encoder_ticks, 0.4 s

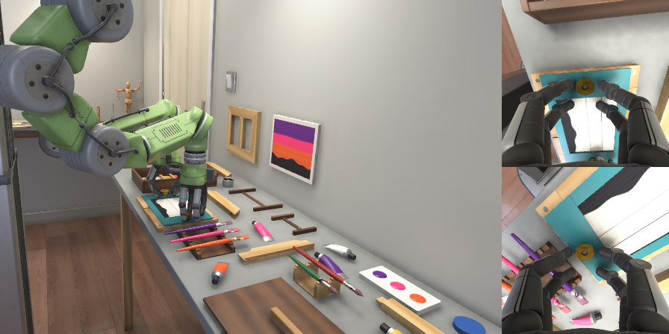R joints -31 -43 73 71 44 -126 19, 346 -40 36, 0 0 -100, 57 82 0, 36, tips 18 -26 147, 18 26 146, -18 24 147, -18 -24 146. L joints -6 -35 40 106 57 -144 -123, 329 170 36, 0 0 -100, 99 -11 -1, 35, tips 19 25 147, 18 -25 147, -18 -25 147, -18 25 147. Torso joints 730. Base. Camera 4 -924 419, 49 84 -25, 87 -49 7
1700,1560,2881,2851,2552,619,2269,36,18,-26,147,18,26,146,-18,24,147,-18,-24,146,1975,1645,2507,3249,2693,412,647,35,19,25,147,18,-25,147,-18,-25,147,-18,25,147,730,0,0,2048

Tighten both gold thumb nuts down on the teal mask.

1694,1593,2848,2862,2565,599,2025,36,19,-26,146,18,26,146,-18,25,147,-18,-25,147,1975,1645,2507,3250,2693,412,647,34,19,25,146,18,-25,147,-18,-25,147,-18,26,146,730,0,0,2048
